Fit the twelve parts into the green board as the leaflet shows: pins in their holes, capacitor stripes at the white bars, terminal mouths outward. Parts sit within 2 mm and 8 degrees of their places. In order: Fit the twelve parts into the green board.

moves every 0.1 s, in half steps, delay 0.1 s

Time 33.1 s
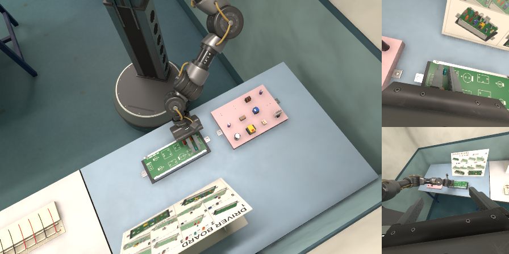C569 R390605397568556453438509422110e298523446 L486745321531576442412500452013e514667405

L513460506500494500500
L532464513500480500500
L549480519498468499519
L561494524498462499500
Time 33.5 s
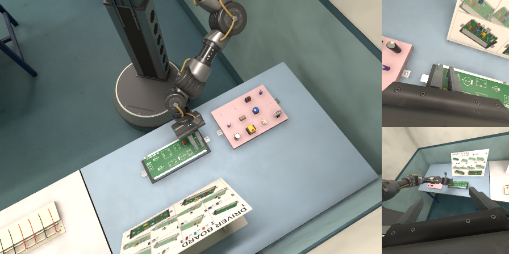C569 R390605397568556453438509422110e298523446 L491738323537575446417500444013e516666407

L562498525500460500500
L560500525500460500500
L561498526499460497500
L562498525499460497500
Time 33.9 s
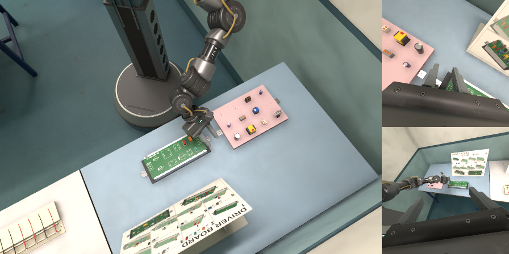C569 R390605397568556453438509422110e298523446 L504738328551575458436500423032e515669412

L561500524501462498500
L561500526501462498500
L560500525499460497500
L561498526498460499500
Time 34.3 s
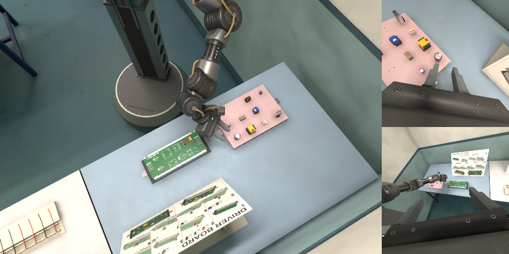C569 R390605397568556453438509422110e298523446 L517737333561575474461500408032e513673415

L560498525498462499500
L561498526501460498500
L558500524501460498500
L558500524501462498500
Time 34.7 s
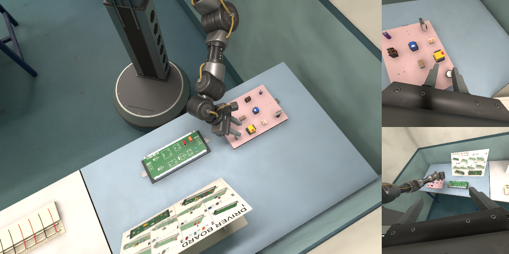C569 R390605397568556453438509422110e298523446 L530737339566574493489500401032e511675415

L560498525499462497500
L560498525498460499500
L560500525500460500500
L555506525501462498500
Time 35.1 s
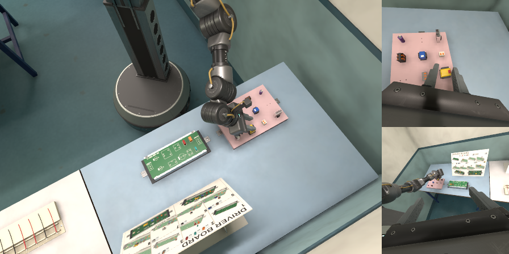C569 R390605397568556453438509422110e298523446 L542737344566574512518500402032e509675413

L552510523501466498500
L547516520501470498500
L540520515499474497500
L526530511498482499500
